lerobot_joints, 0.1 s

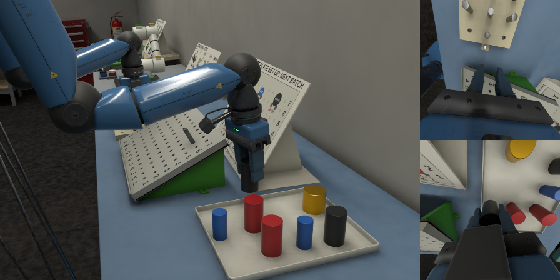R joints 20 10 93 2 -98 -15, 494 -361 100, 10 -1 -100, -8 -100 0, 39. L joints 0 11 93 1 -102 -110, 511 210 107, 4 -2 -100, 94 -34 4, 27. Torso joints 773. Base. Camera -27 -945 474, 54 76 -36, 81 -59 -4
{"right_j1.pos": 20.1, "right_j2.pos": 10.1, "right_j3.pos": 93.0, "right_j4.pos": 1.5, "right_j5.pos": -97.8, "right_j6.pos": -15.0, "right_grip.pos": 42, "left_j1.pos": -0.1, "left_j2.pos": 10.9, "left_j3.pos": 93.3, "left_j4.pos": 1.3, "left_j5.pos": -102.1, "left_j6.pos": -109.6, "left_grip.pos": 29, "t1.pos": 772.9, "forward.pos": 0.0, "left.pos": 0.0, "turn_left.pos": 0.0}

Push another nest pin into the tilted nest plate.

{"right_j1.pos": 20.1, "right_j2.pos": 10.1, "right_j3.pos": 93.1, "right_j4.pos": 1.5, "right_j5.pos": -97.9, "right_j6.pos": -15.0, "right_grip.pos": 31, "left_j1.pos": 5.7, "left_j2.pos": 13.0, "left_j3.pos": 88.5, "left_j4.pos": 0.0, "left_j5.pos": -101.1, "left_j6.pos": -115.7, "left_grip.pos": 29, "t1.pos": 773.0, "forward.pos": 0.0, "left.pos": 0.0, "turn_left.pos": 0.0}
